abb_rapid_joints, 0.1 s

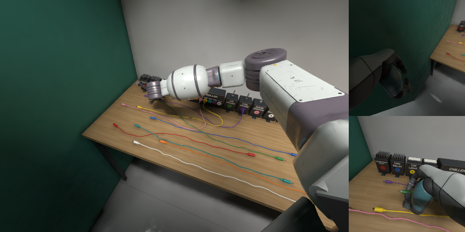R joints 101 42 -105 92 -146 67 -43, 864 -231 59, 36 25 -90, 56 -83 -1, 0, tips 24 43 133, 28 71 136, 9 56 78. L joints 112 87 -65 124 88 -87 51, 539 418 439, -14 -17 -98, -97 -19 17, 6, tips 24 -39 133, 26 -78 135, 9 -54 93. Torso joints 490. Base. Head -27 47. Camera 181 -35 655, 61 -31 -73, -45 -89 0
T_ROB_R: MoveAbsJ [101.3,41.7,-105.3,91.7,-146.4,66.8,-43.0], vmax, fine, tool0;
T_ROB_R: g_MoveTo 0.0;
T_ROB_R: Set_thumb [24.0,43.5,133.1];
T_ROB_R: Set_index [27.6,71.5,135.7];
T_ROB_R: Set_middle [8.8,56.0,78.4];
T_ROB_L: MoveAbsJ [111.6,87.0,-65.2,124.0,87.9,-87.4,51.1], vmax, fine, tool0;
T_ROB_L: g_MoveTo 6.2;
T_ROB_L: Set_thumb [24.0,-39.2,133.4];
T_ROB_L: Set_index [26.2,-77.7,135.3];
T_ROB_L: Set_middle [8.7,-54.0,92.6];
Set_torso [490.1];
Set_base [0.0,0.0,0.0];
Set_head [-27.0,47.0];

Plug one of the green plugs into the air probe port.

T_ROB_R: MoveAbsJ [103.5,45.3,-104.7,97.1,-144.1,72.0,-39.1], vmax, fine, tool0;
T_ROB_R: Set_thumb [24.7,47.9,131.5];
T_ROB_R: Set_index [28.3,67.0,133.7];
T_ROB_R: Set_middle [8.8,56.0,78.3];
T_ROB_L: MoveAbsJ [111.6,87.1,-65.1,124.0,87.9,-87.4,51.2], vmax, fine, tool0;
T_ROB_L: g_MoveTo 6.4;
T_ROB_L: Set_thumb [24.2,-38.9,133.6];
T_ROB_L: Set_index [25.9,-77.0,135.7];
T_ROB_L: Set_middle [8.7,-54.1,92.7];
Set_base [0.1,0.0,0.0];
